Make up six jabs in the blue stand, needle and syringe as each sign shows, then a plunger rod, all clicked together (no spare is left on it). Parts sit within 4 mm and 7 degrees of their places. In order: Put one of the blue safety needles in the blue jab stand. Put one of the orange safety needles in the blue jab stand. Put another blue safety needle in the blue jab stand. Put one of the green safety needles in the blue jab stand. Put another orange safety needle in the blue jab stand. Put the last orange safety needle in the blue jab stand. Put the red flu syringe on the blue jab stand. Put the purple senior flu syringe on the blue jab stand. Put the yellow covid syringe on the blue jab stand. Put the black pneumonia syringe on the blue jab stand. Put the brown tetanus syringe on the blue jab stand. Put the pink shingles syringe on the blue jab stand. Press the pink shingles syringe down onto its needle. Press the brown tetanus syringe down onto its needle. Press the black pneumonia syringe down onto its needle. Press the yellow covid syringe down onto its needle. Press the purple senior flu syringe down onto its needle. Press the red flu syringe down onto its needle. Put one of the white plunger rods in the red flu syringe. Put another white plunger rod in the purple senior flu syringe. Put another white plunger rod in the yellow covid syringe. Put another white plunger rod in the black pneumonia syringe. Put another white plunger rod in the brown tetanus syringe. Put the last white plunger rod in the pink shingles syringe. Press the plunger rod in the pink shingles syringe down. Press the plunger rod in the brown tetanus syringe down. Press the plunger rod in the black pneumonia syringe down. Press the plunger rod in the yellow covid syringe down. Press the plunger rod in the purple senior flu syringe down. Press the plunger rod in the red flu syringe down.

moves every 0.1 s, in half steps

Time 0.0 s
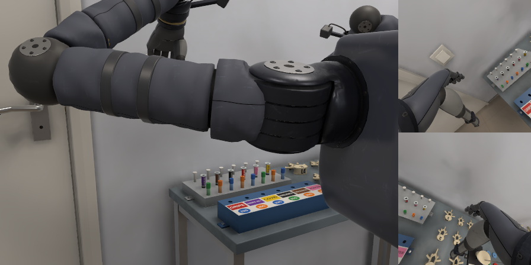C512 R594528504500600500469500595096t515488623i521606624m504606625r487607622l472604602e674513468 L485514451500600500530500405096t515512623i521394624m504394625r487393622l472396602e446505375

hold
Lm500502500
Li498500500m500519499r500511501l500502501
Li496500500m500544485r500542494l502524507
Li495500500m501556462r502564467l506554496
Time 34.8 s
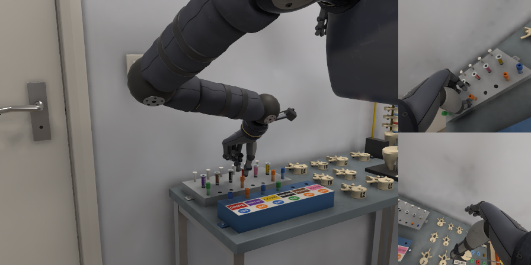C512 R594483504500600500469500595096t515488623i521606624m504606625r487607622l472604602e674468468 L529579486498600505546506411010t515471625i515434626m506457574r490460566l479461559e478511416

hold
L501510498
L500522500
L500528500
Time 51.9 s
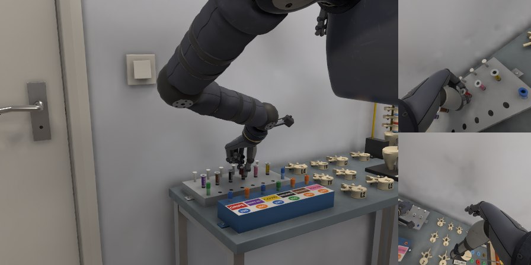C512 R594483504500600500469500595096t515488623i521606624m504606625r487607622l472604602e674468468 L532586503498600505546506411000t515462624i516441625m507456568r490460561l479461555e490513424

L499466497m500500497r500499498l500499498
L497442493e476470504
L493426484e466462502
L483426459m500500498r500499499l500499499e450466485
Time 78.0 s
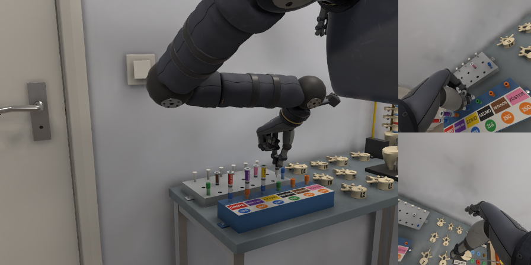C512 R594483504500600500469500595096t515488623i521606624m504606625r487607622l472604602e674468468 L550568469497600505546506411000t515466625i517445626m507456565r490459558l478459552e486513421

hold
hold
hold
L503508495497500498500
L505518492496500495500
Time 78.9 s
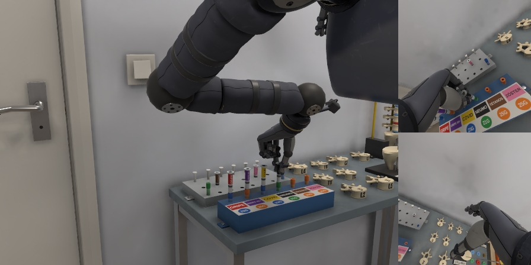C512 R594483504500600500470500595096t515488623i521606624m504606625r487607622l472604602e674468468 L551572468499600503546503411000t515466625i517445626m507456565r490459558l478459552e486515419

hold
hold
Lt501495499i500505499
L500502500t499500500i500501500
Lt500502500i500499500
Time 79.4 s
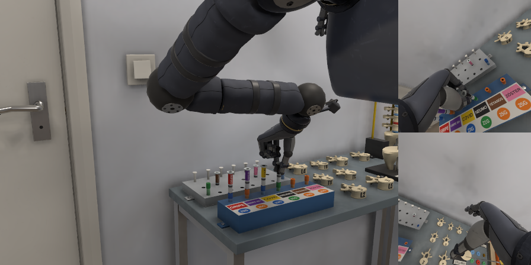C512 R594483504500600500469500595096t515488623i521606624m504606625r487607622l472604602e674468468 L551572468499600503546503411002t515467625i516444627m507456565r490459558l478459552e486515419

Lt500503500i500497500
Lt501504500i500496500
Lt500507499i499491499m500500502r500500502l500500502
Lt500508499i499489499m500499504r500502503
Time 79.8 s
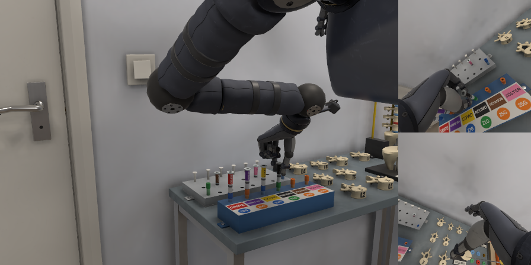C512 R594483505500600500469500595096t515488623i521606624m504606625r487607622l472604602e674468468 L551572468499600503546503411008t515471625i516440626m507456565r490459558l478459552e486515419

Lt500505499m500500504r500501506l501502505
Lt500502500m500499504l501502504
Lm500500502r500500504l500500503
Lt500499500m500500502l500500502
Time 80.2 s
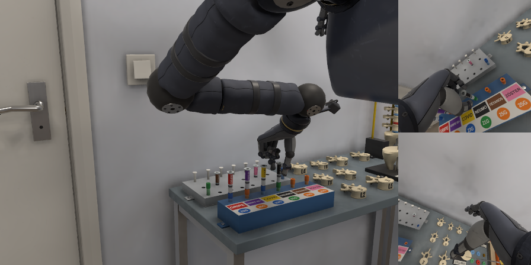C512 R594483504500600500469500595096t515488623i521606624m504606625r487607622l472604602e674468468 L551572468499600503546503411018t515476624i515431626m507455570r490460564l478461557e486515419

L500490500i500501500m500500502r500500502l500500502
L500476500l501501502
L496460502m500500502e491480511
L492450505e488474511
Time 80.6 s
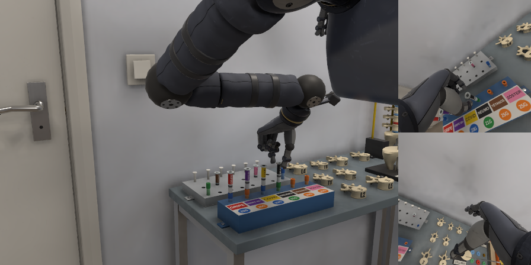C512 R594483504500600500469500595096t515488623i521606624m504606625r487607622l472604602e674468468 L550566468499600503546503411016t515475624i515432626m507455572r490460566l479461559e485513420

L473456516e477472502
L448476531m500501501e462472488
L426494543502500501500e453474480
L414506550e454476476
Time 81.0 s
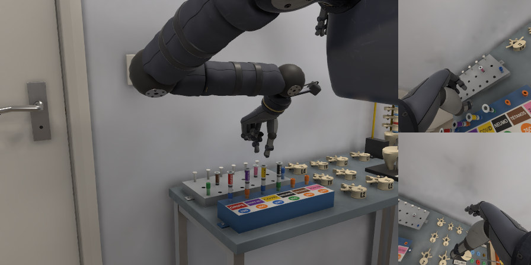C512 R594483504500600500470500595096t515488623i521606624m504606625r487607622l472604602e674468468 L541562474499600503546504411016t515475624i515432626m507456573r490460566l479461560e478507419

L411516555502500501500m499500501
L412524554502500501500
L417534550
L421542547502500501500
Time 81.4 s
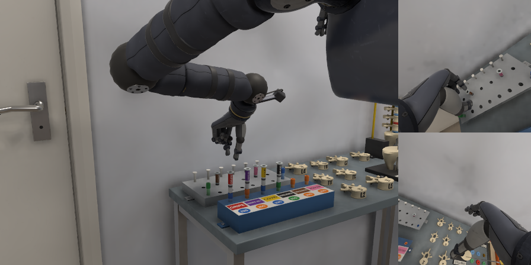C512 R594483504500600500469500595096t515488623i521606624m504606625r487607622l472604602e674468468 L522567486498600504546504411016t515475624i516432626m506456574r490460566l479461560e470505413

L436546538e492502490
L459546524502500501500e500506496
L481536512
L495524504
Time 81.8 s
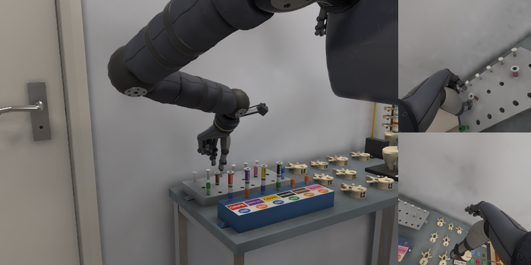C512 R594483505500600500469500595096t515488623i521606624m504606625r487607622l472604602e674468468 L512576492498600504546505411016t515475624i516432626m506456574r490460566l479461560e470506411

L500512500
hold
hold
hold
hold
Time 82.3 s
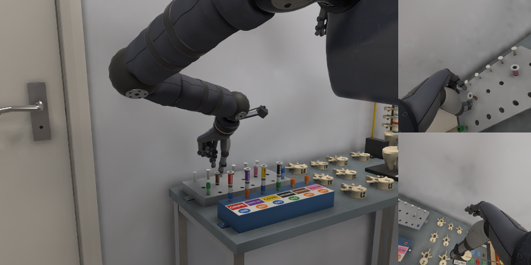C512 R594483504500600500469500595096t515488623i521606624m504606625r487607622l472604602e674468468 L512578492497600505546506411016t515475624i516432626m506456574r490460566l479461560e470507411

L500514500
L499532502
L499540502
L500534500t500496500i500505500
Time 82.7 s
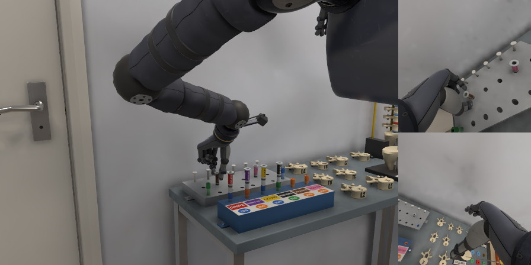C512 R594483505500600500470500595096t515488623i521606624m504606625r487607622l472604602e674468468 L512584492497600505546505411016t515475624i516432626m506456574r490460566l479461560e472510411

L500522500i500506500
L500508500t500496500i500506500
L501502498t500496500i500506500
Lt500496500i500506500
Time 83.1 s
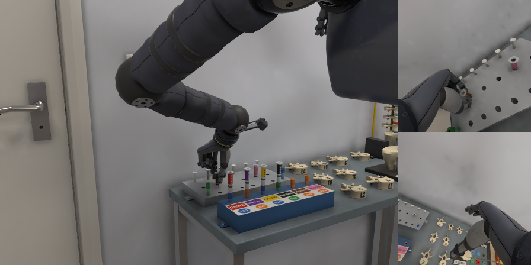C512 R594483504500600500469500595096t515488623i521606624m504606625r487607622l472604602e674468468 L512586492497600505546506411007t515470624i516439626m506456574r490460566l479461560e473511411

Li501506500
Lt500496500i501507500
Lt500496500i501507499
Lt500498500i500503499
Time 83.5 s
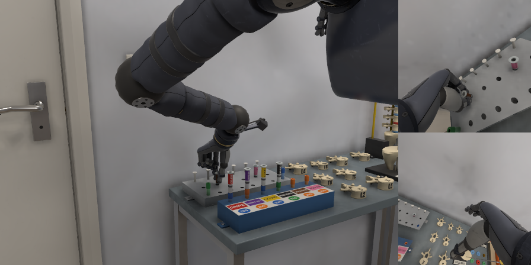C512 R594483504500600500469500595096t515488623i521606624m504606625r487607622l472604602e674468468 L512586492497600505546506411002t515467625i516445626m506456574r490460566l479461560e473511411

Lt500496499i501506498m500500499
L500500500t501492497i501508497m501500497r500500497l500500497
Ll501500497
Li501509497m500500497r500500497
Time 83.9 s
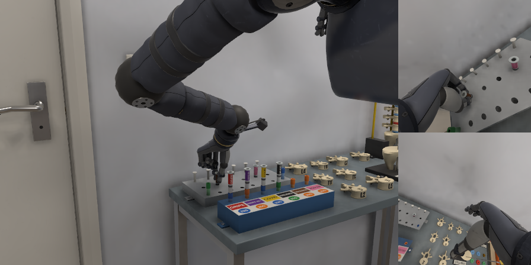C512 R594483505500600500469500595096t515488623i521606624m504606625r487607622l472604602e674468468 L512586492497600505546506411001t515467624i516445626m507456572r490460563l479461557e473511411

Lt501492498m500500497r500500497l501499497
Lm500500497
L500496500m500500497r500500497
L500484500m500500497r500499497l500500498
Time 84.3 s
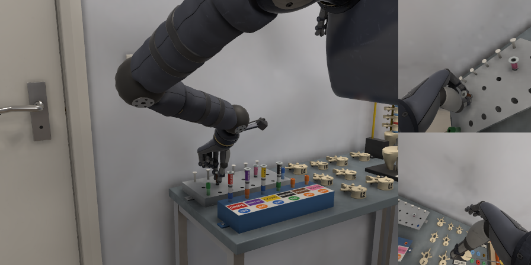C512 R594483505500600500469500595096t515488623i521606624m504606625r487607622l472604602e674468468 L512586492497600505546506411001t515467624i516445626m506456568r490460560l479460554e473511411

L500468500e491482504
L506444499m500500497l500499498e485470505
L515424495e484466507
L541428488r500499499l500499499e498476515
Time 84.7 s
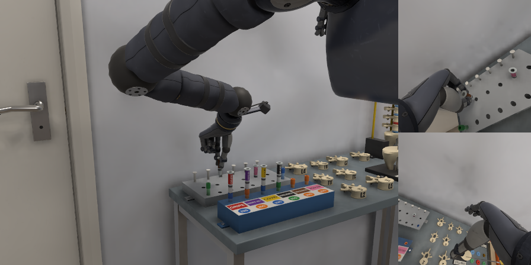C512 R594483504500600500469500595096t515488623i521606624m504606625r487607622l472604602e674468468 L514573492497600505546506411001t515467624i516446626m506456565r490459558l479459552e470506412

L568442481e516490524
L589464478e534504533
L600484475e548514537
L603496475e558520539
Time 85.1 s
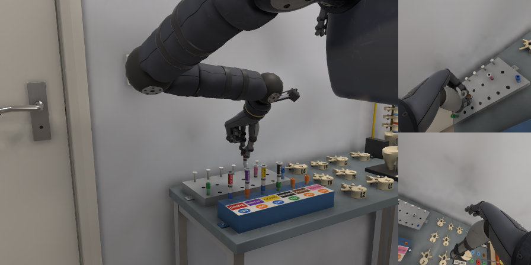C512 R594483505500600500470500595096t515488623i521606624m504606625r487607622l472604602e674468468 L534566487498600505546506411001t515467624i516446626m506456565r490459558l478459552e476506418

L602500472e563524535
L600502468e565526531
L593502464e564524526
L576504465e553520517
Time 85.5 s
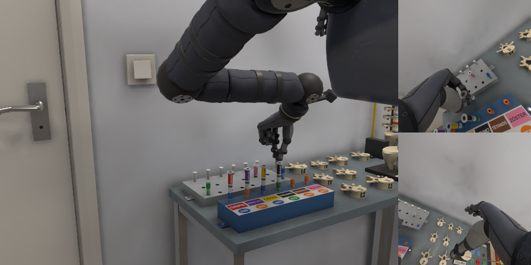C512 R594483505500600500469500595096t515488623i521606624m504606625r487607622l472604602e674468468 L554567480497600505546506411001t515467624i516446626m506456565r490459558l478459552e490511425

L555506468e540516511
L533504478
L517502487
hold
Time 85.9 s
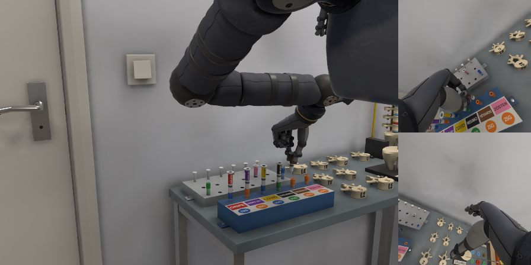C512 R594483504500600500470500595096t515488623i521606624m504606625r487607622l472604602e674468468 L561567476497600505546506411001t515467624i516446626m506456565r490459558l478459552e496514426

hold
L500500500
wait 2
L500510496498500496500
L504520490494500494500
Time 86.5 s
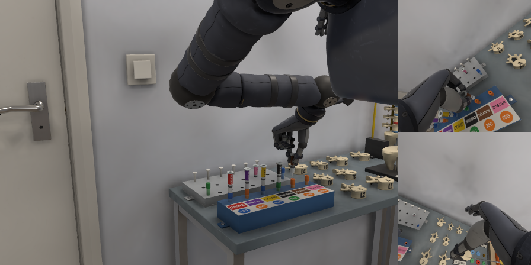C512 R594483505500600500469500595096t515488623i521606624m504606625r487607622l472604602e674468468 L561569475499600504546504411001t515467624i516446626m506456565r490459558l478459552e496514426

L503522492493500496500
L501518498
L500510500
hold
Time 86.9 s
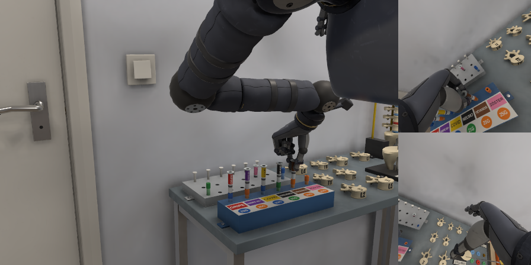C512 R594483505500600500469500595096t515488623i521606624m504606625r487607622l472604602e674468468 L562572474500600501546501411001t515467624i516446626m506456565r490459558l478459552e496516425

hold
L498502499t500496499i501504499
Lt500499500i500501500
L500502500t500502500i500499500
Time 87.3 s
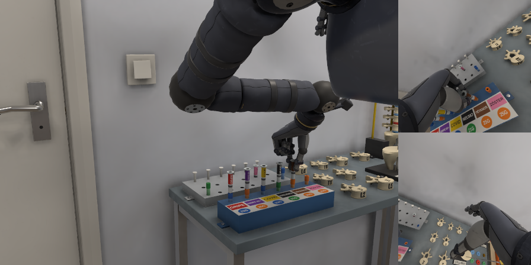C512 R594483504500600500469500595096t515488623i521606624m504606625r487607622l472604602e674468468 L561572474500600501546501411002t515467624i516445626m506456565r490459558l478459552e496516425

Lt500503500i499498500
Lt500504500i499496500
Lt500508500i499488499m500500502r500500502l500500502
Li499488499
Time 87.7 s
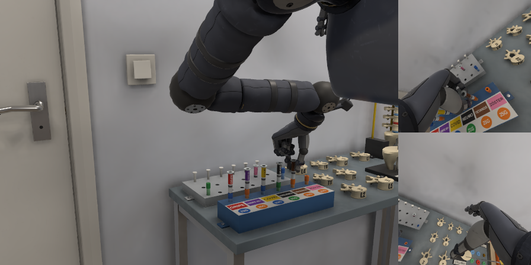C512 R594483505500600500469500595096t515488623i521606624m504606625r487607622l472604602e674468468 L561572474500600501546501411011t515473624i515438626m506456566r490459559l478459553e496516425

Lt500503500m500501507r500501506l501502505
hold
L500496500m500500505r500501505l500500503
L501482498m500500502l500500502
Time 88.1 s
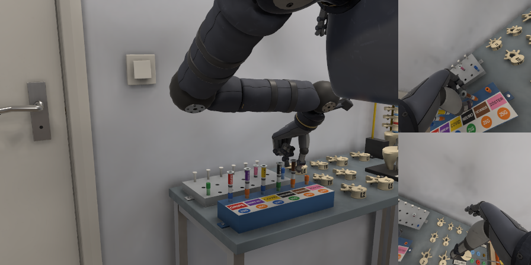C512 R594483505500600500469500595096t515488623i521606624m504606625r487607622l472604602e674468468 L562572474500600501546501411016t515475624i515431625m506457572r490460565l479460557e496516425

L501466498m500500502r500500502l500500502
L497454505m500500502
L489450517e490472513
L473466547502500501500e485468512
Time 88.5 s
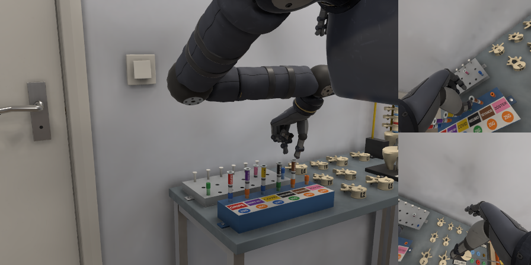C512 R594483504500600500469500595096t515488623i521606624m504606625r487607622l472604602e674468468 L560562477500600502546501411016t515475624i515431625m507457574r490460566l479461559e495512427

L459490573503500502500e485472509
L449510589503500502500e490482505
L446522594503500502500e497488505
L447536592505500503500e506496506
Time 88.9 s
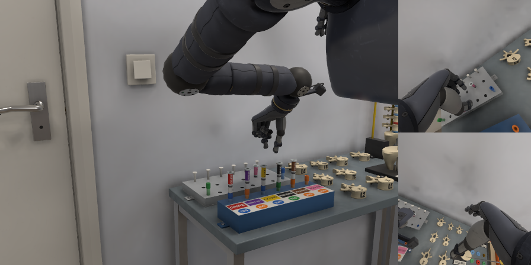C512 R594483505500600500470500595096t515488623i521606624m504606625r487607622l472604602e674468468 L549565496498600504546504411016t515475624i515431625m507457574r490460566l479461559e493508428

L453546584e515504507
L465552560e520512503
L478552538502500501500e520516498
L489540517e515514498
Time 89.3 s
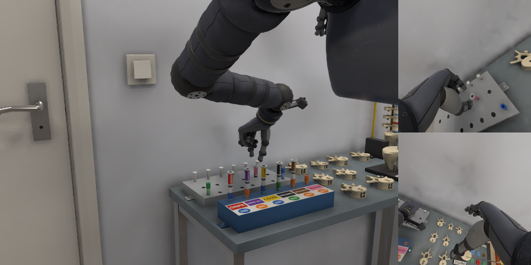C512 R594483505500600500469500595096t515488623i521606624m504606625r487607622l472604602e674468468 L542576508497600504546505411016t515475624i515431625m507457574r490460566l479461559e497510429

L498524503e508510498
L500510500
hold
hold
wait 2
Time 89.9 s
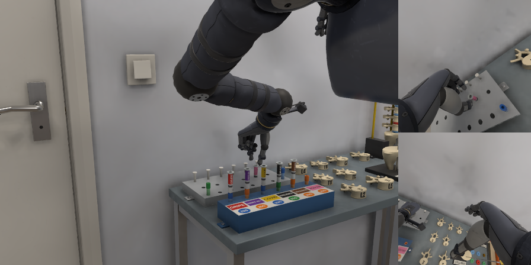C512 R594483505500600500469500595096t515488623i521606624m504606625r487607622l472604602e674468468 L542578508497600505546506411016t515475624i515431625m507457574r490460566l479461559e498511429

L500516500
L500532500
L501538498
L502534501t500496500i500503500
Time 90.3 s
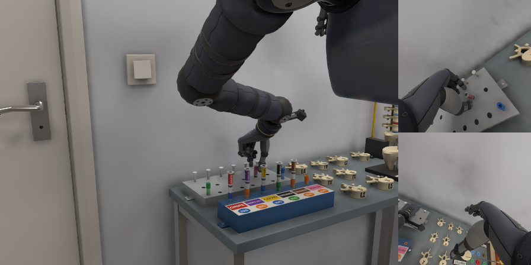C512 R594483505500600500470500595096t515488623i521606624m504606625r487607622l472604602e674468468 L542583508497600505546506411016t515475624i515431625m507457574r490460566l479461559e500513428

L500522500t500495500i500504500
L500508500t500495500i500504500
Lt500495500i500504500
Lt500496500i500504500
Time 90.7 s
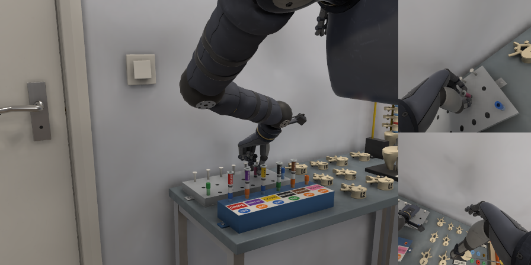C512 R594483504500600500469500595096t515488623i521606624m504606625r487607622l472604602e674468468 L542586508497600505546506411007t515469624i515436625m507457574r490460566l479461559e501515428

Lt500496500i500504500
Lt500496500i501505500
L498500499t500496500i501505500
Lt500495500i501505500
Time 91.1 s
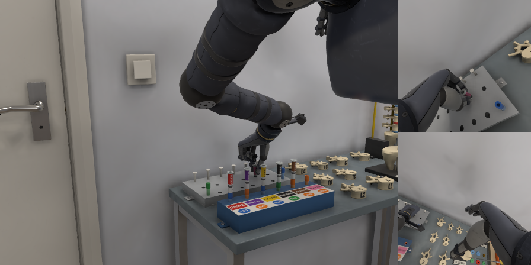C512 R594483505500600500469500595096t515488623i521606624m504606625r487607622l472604602e674468468 L542586508497600505546506411001t515465625i516441626m507457574r490460566l479461559e501515428

Lt500497500i500503500
Lt500496498i500504498
Lt501493497i501507497m500500497r500500497l500500498
hold
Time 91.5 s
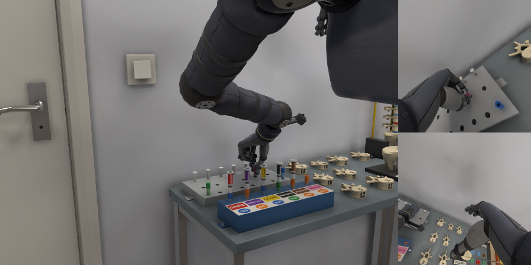C512 R594483505500600500469500595096t515488623i521606624m504606625r487607622l472604602e674468468 L542586508497600505546506411000t515464624i516442625m507457573r490460565l479461558e501515428

Lt501492498i501507498m500500497l501500497
Lm500500497r500500497
L500498500m500500497l501499498
L500486500m500500497r500500497l500500498
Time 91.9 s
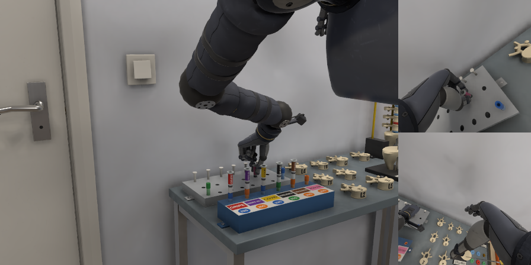C512 R594483504500600500469500595096t515488623i521606624m504606625r487607622l472604602e674468468 L542586508497600505546506411000t515463624i516442625m507457569r490460562l479460556e501515428

L500468500
L504440498m500500497r500499497l500500498e479472511
L511422490e476464511
L531424472e485472509
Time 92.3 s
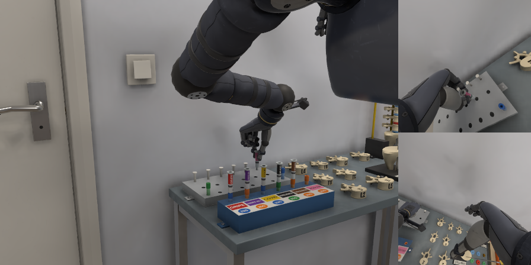C512 R594483505500600500469500595096t515488623i521606624m504606625r487607622l472604602e674468468 L544572507497600505546506411000t515463624i516442625m507456566r491459558l479460553e497510429

L551442456m500499498r499499499l500499499e499486506
L568466441e516502505
L577486433e527512505
L579500429e536520503
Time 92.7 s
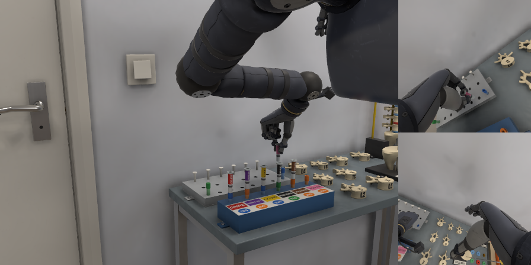C512 R594483504500600500470500595096t515488623i521606624m504606625r487607622l472604602e674468468 L557566496497600505546506411000t515463624i516442625m507455564r490458558l478459553e499509430

L575504433e539522501
L559504443e535518501
L545506455e528514501
L527504472
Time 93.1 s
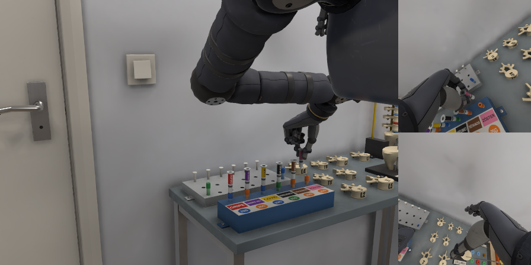C512 R594483504500600500470500595096t515488623i521606624m504606625r487607622l472604602e674468468 L571567482497600505546506411000t515463624i516442625m507455564r490458558l478459552e507513431

L515504483
L506502494
hold
hold
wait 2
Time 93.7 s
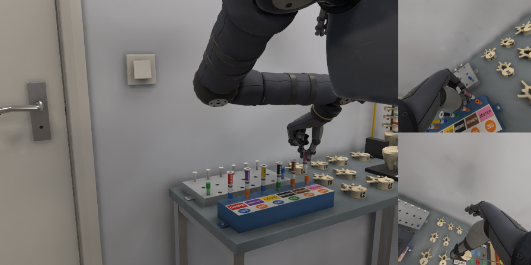C512 R594483504500600500469500595096t515488623i521606624m504606625r487607622l472604602e674468468 L572567481497600505546506411000t515463624i516442625m507455564r490458558l478459552e508514431

L504508493502500501500
L508518486502500504500
L507522488
L503520495
